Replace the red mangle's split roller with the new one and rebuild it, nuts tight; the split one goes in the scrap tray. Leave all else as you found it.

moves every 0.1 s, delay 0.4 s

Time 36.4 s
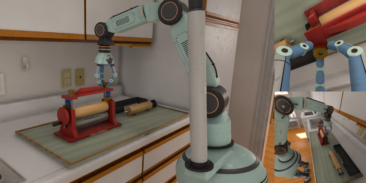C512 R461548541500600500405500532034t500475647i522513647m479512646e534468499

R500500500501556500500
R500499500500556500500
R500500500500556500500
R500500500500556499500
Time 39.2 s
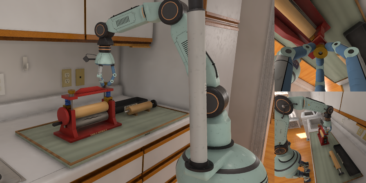C512 R461548541500600500518500598023t500481647i517510647m483509647e534468499

R500499500500444500500
R500499500500444500500
R500499499499444500500
R500499499499444500500
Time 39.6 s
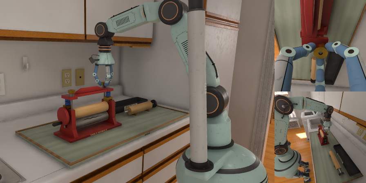C512 R461548541500600500439500579023t500481647i517510647m483509647e535468499

R500500499500444500500i483486489
R500500499500444501500
R500499499500444500500
R501499499500444500500m520492490
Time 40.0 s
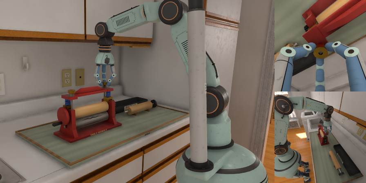C512 R461548541500600500400500508023t500481647i517510647m483509647e534468499

R501500499500444500500
R501499499500444500500
R501499499500445500500
R501500499499444500500
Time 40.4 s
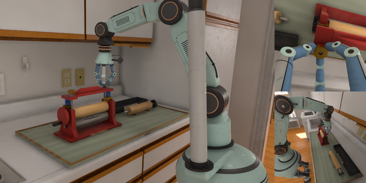C512 R461548541500600500421500439023t500481647i517510647m483509647e534468499

R501499499499444500500t500511495i487490493m515494493
R502499500500444501500t500504498i495497498m505498498
R502500500500448501500t500499500i501501500m499501500
R501500500500468500500t500497500i503502500m497502500
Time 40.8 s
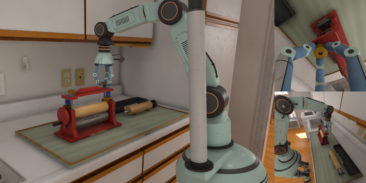C512 R460548541500600500503500400023t500481647i517510647m483509647e534468499

R501500500500488500500t500496500i505502500m497503500
R501500500500498500500t500495499i505502499m496504499
Ri503501500
R500500500500504500500t500499500i501501500m499501500
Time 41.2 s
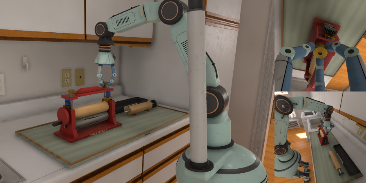C512 R461547541500600500572500430026t500479647i518511647m481509647e534468499

R499500500500523500500
R499500500500544499500
R500500500500554499500
R500500500500555500500
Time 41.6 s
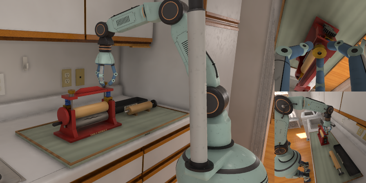C512 R461547541500600500575500434035t500474646i522513646m478512646e535468499

R500500500500556500500
R500500500500556499500
R500500500500555499500
R500500500500555500500
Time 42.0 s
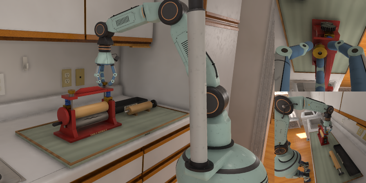C512 R461547541500600500519500402035t500475647i522513647m478512647e534468499

R500500500500556500500
R500500500500557499500
R500500500500555499500
R500500500500555499500
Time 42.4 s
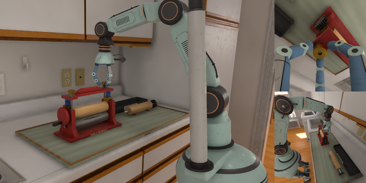C512 R461547541500600500449500414035t500475647i522513647m478512647e534468499

R500500500500555500500
R500500500501556500500
R501500500500556499500
R500500500500556499500
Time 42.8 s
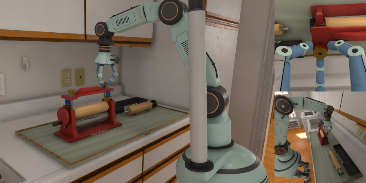C512 R461547541500600500400500491035t500475647i522513647m478512647e534468499

R500500501500555500500
R500500500500556500500
R500500500500556500500
R500500500501556499500
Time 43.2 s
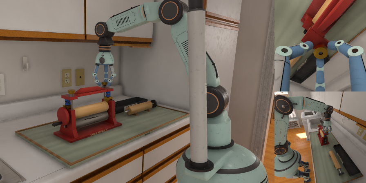C512 R461547541500600500426500568035t500475647i522513647m478512647e534468499

R500500500501556499500
R500500500500556500500
R500500500500555500500
R500500500500556500500
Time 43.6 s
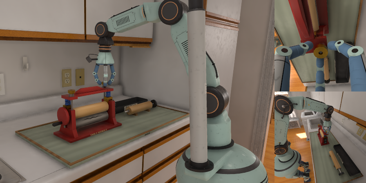C512 R461547541500600500500500600035t500475647i522513647m478512647e534468499

R500500500500556500500
R500500500500556499500t500506500i496497500m505497500
R500500500500556499500
R500500500501551499500t500506500i496497500m505497500
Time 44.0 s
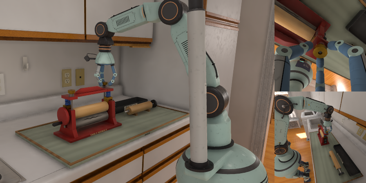C512 R461547541500600500575500567035t500475647i522513647m478512647e534468499

R500500500501532500500t500501500i495498500m505497500
Ri495498500m503499500
R501500501500502500500t500506498i496498498m505497498
Rt500512495i490494494m511494494
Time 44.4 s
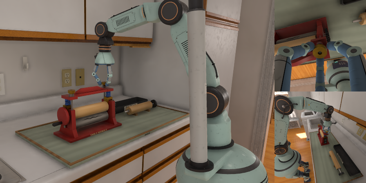C512 R461547541500600499599500489028t500478647i519511647m481510647e534468499

Rt500517492i484491490m518490489
R501500500500496500500t500517492i483490490m519489489
R501499500500476500500
R501499501500456500500m518490490
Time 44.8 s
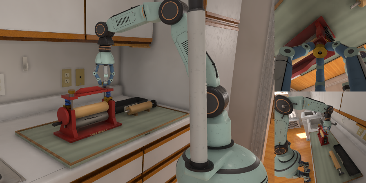C512 R461547541500600500596500471025t500478648i518510647m483510648e534468499

R501499500500446500500m518491490
R501499500500443501500
R500499500499443501500
R500499500500444500500
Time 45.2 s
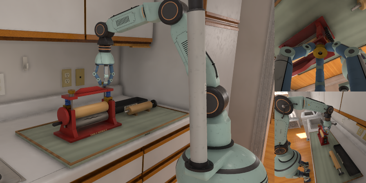C512 R461548541500600500600500493023t500480647i517510646m483508647e534468499

R500499500500445500500
R501499500500444500500i485488491m519492490
R501499500500444501500
R500499500500444501500
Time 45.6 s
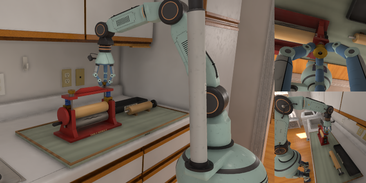C512 R461548541500600500572500569023t500480647i517510646m483508647e534468499

R500499500500444500500
R500499500500443500500
R500499500499445500500
R500499500499445500500
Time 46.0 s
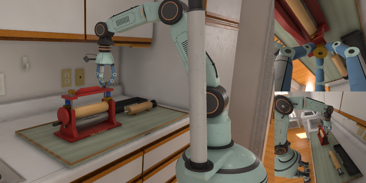C512 R461547541499600500497500600023t500480647i517510646m484509647e535468499

R500499499500444500500
R500499499500444501500
R500499499500444501500
R501499499500444500500
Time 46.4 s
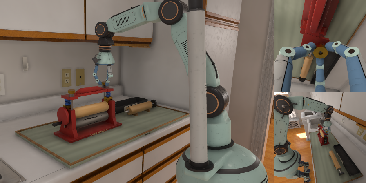C512 R461547541500600500424500564023t500481647i517510646m484509647e534468499

R501499499500444500500
R501499499500444500500
R501499499500444500500
R501499499500445500500
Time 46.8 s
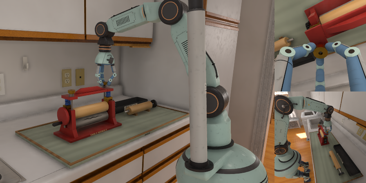C512 R461547541499600500401499486023t500481647i517510646m484509647e535468499

R501499499499445500500
R501499499499444500500
R501499499500444500500t500515493i485487490m520492489
R502499499500444500500t500511495i488490493m515494492
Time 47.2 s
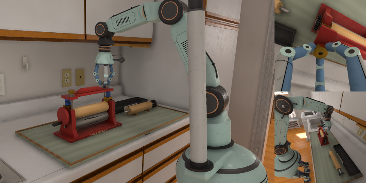C512 R461547541500600500436500423023t500481647i517510646m483509647e534468499

R502499500500444500500t500504499i496497498m505498498
R502499500500448501500t500499500i501501500m499500500
R501499500500468501500t500497500i503502500m497502500
R501500500500488500500t500496499i504502500m496503500
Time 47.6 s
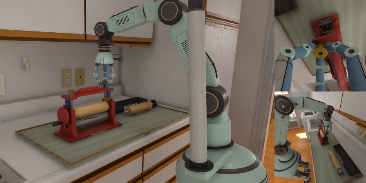C512 R460547541500600500523500403023t500480647i517510646m484509647e534468499

Rt500496499i505502500m496504499
Ri502501500
R500500500500504500500t500499500i501500500m499502500
R500500500500523500500
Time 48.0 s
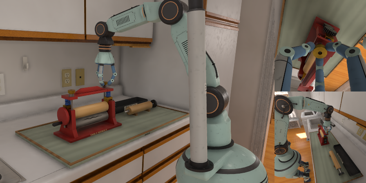C512 R461547541500600500574500433028t500477647i519511646m480509647e535468499

R500500500500544500500
R500500500500554499500
R500500500500555499500
R500500500500556500500
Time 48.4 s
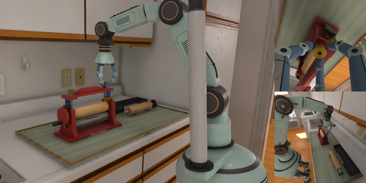C512 R461547541500600500570500429035t500474646i522513646m477513646e535468499

R500500500500556500500
R500500500500556499500
R500500500500555499500
R500500500500556499500
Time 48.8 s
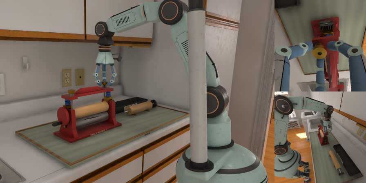C512 R461547541500600500498500400035t500474646i522513646m478513647e535468499

R500500500500555500500
R500500500501555500500
R500500500500555499500
R500500500500556500500
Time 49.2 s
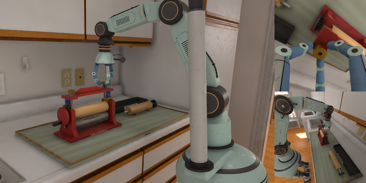C512 R461547541500600500432500427035t500474646i522513646m478513647e534468499

R500500501500556500500
R500500500500555500500
R500500500500556499500
R500500500500555499500
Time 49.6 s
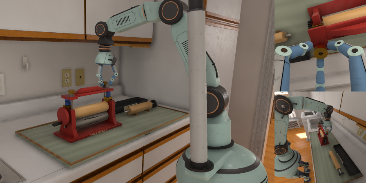C512 R461547541500600500401500512035t500474646i522513646m478513647e535468499

R500500500500556500500
R500500500500556500500
R500500500500555500500
R500500500500555499500
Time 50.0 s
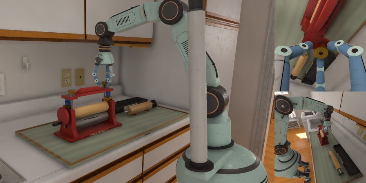C512 R461547541500600500442500582035t500474646i522513646m478513647e534468499

R500500500501556499500
R500500500501556500500
R500500500500555500500
R500500500500556500500
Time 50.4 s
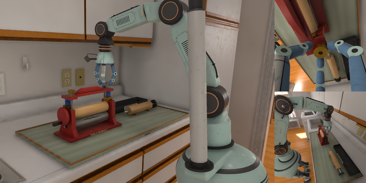C512 R461547541500600500521501598035t500474646i522513646m478513647e534468499

R500500500500556499500t500505500i496498500m504497500
R500500500500556499500
R500500500500552500500t500505500m504497500
R500500500501533500500t500499500i496498500m505497500
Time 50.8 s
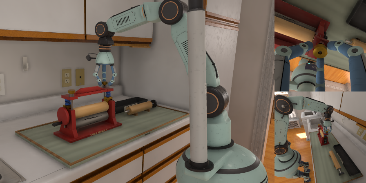C512 R461547541500600500587500550035t500474646i522513646m478513647e534468499

Rt500500499i500500501m505498500
R500500500500502500500t500502499i499500499m501500499
Rt500508498i493496497m507496496
R500500500500496500500t500512496i487493493m512493493
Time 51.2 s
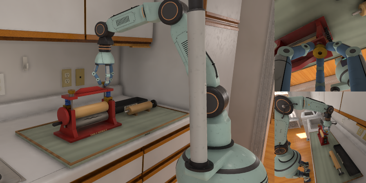C512 R461547541500600500597500475027t500478647i519511646m481510647e535468499

R500500500500476500500i487493494m513492493
R500499500500456500500
R500499500500446500500m513493493
R501499499500444500500t500512495i487492493m515492492
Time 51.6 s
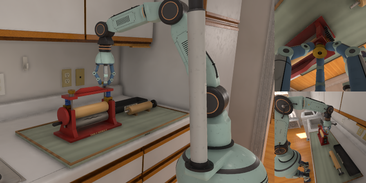C512 R461547541500600500595500470026t500478646i518510646m483510647e534468499

R501499499499444500500t500513494i485491492m517491491
R501499500499445500500t500514493i483491491m518490490
R501499500500444501500m517490491
R501499499500443501500t500514494i483492491
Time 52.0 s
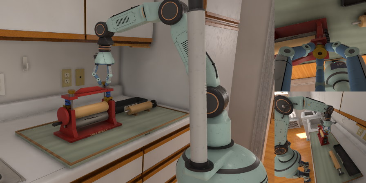C512 R461547541500600500594500535024t500480646i517510646m483509646e534468499

R501499500500445500500
R501499500500445500500
R501499500499444500500
R501499500499444500500
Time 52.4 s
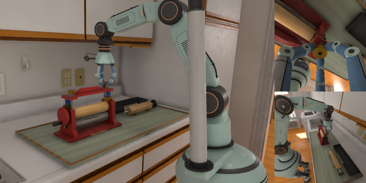C512 R461547541500600500537500593023t500480646i517510646m484510646e535468499

R501499500500444500500
R501499500500444501500
R501499500500445501500
R501499500500445500500
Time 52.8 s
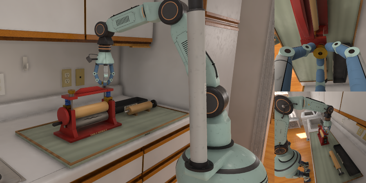C512 R461547541500600500466500594023t500481646i517510646m483510646e534468499

R501499500500444500500
R500499500499443500500
R500499500500445500500
R500499500500444500500
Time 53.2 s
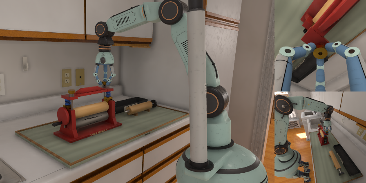C512 R461547541499600500404499528023t500481646i517510646m483510646e535468499

R500499500500444500500
R500499500499444500500m518491491
R500499500499444501500
R500499500500444501500
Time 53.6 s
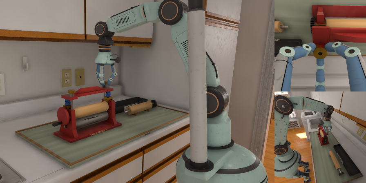C512 R461547541500600500415500448023t500481646i517510646m483510646e534468499

R500499500500444501500m518490490
R500499499500444500500t500510496i487493494m514493493
R500499499500445500500t500503498i496498498m505497498
R501499499500449500500t500499500i501501500m499501500
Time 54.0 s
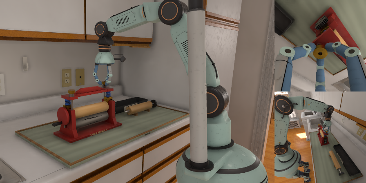C512 R461547541500600499482499402023t500481646i517510646m483510646e534468499

R501500500500468500500t500497500i503502500m497502500
R500500500500488500500t500497500i503502500m497503500
hold
hold
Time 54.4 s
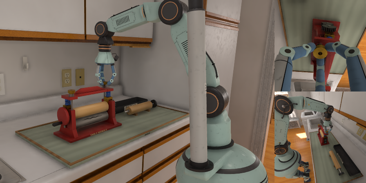C512 R461547541500600500560500420025t500480646i517511646m483510647e534468499

R500500500500523500500t500499500m498501500
R500500500500546500500t500499500i501500500m499500500
R500499500500555500500t500499500m499500500
R500499500500556499500i501500500
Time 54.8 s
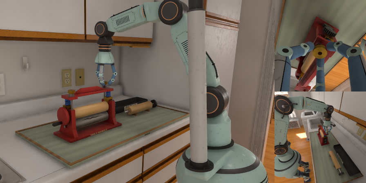C512 R461547541500600500575500433032t500476647i520512646m480513647e534468499

R500499500500556499500
R500500500500555500500i501500500
R500500500501556500500
R501500500500556499500
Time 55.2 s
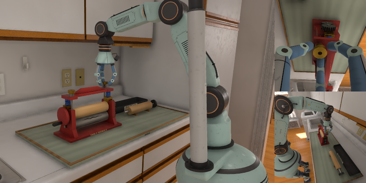C512 R461547541500600500519500402034t500475647i521513646m478513647e534468499

R500499500500556499500
R500499500500556500500
R500500500500556500500
R500500500500556499500
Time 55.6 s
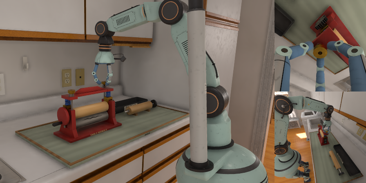C512 R461546541500600500440500420034t500475647i522513646m478513647e535468499

R500500500500556499500
R500499500500556500500
R500499500500555500500
R500499500500555500500
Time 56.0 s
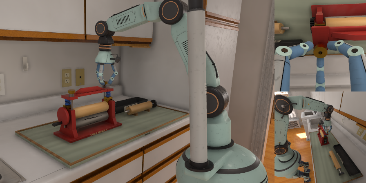C512 R461546541500600500400500491034t500475647i522513646m478513647e534468499

R500500500500556499500
R500500500500557499500
R500500500500555500500
R500500500501555500500
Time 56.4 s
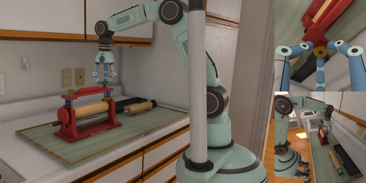C512 R461546541500600500426500567034t500475647i522513646m478513647e535468499

R500500500501555499500
R500500500500556500500
R500500500500556500500
R500500500500556500500
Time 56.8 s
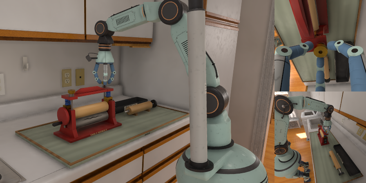C512 R461546541500600500501500600034t500475647i522513646m478513647e535468499

R500500500500555499500
R500500500500555499500t500505500i496498500m505497500
R500500500501555500500
R500500500501552500500t500505500i496498500m505497500
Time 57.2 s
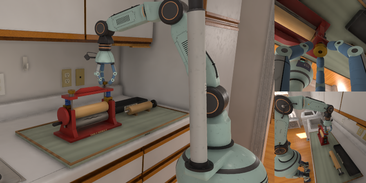C512 R461546541500600500568500573034t500475647i522513646m478513647e535468499

R501500500500533500500t500499500i496498500m505497500
Rt500502499i499499499m502498499
Rt500507497i493496497m507494496
Rt500513495i489494494m512492493
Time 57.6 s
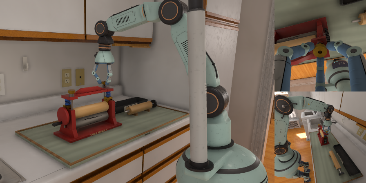C512 R461546541500600500599500490027t500478647i519511646m482511647e535468498

R499500500500496500500m512492493
R500499500500477500500i490494495
R500499500500456500500i490493495m511491493
R500499500500447500500i490492495m512491493
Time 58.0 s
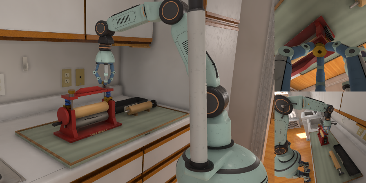C512 R461546541500600500596500471024t500479647i517510646m484510647e535468499

R500499500500445500500t500512495i489491494m514490492
R500499500500444501500t500514494i487490493m515489491
R500499500499445501500t500514493i486490492m516488490
R500499499500445500500i486489492
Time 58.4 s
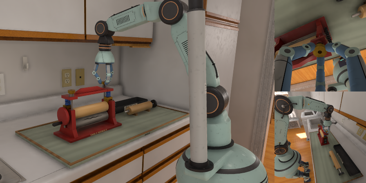C512 R461546541500600500599500515023t500480646i516511646m484510646e535468499

R500499499500444500500
R500499499500443500500
R501499499499445500500
R501499499499444500500
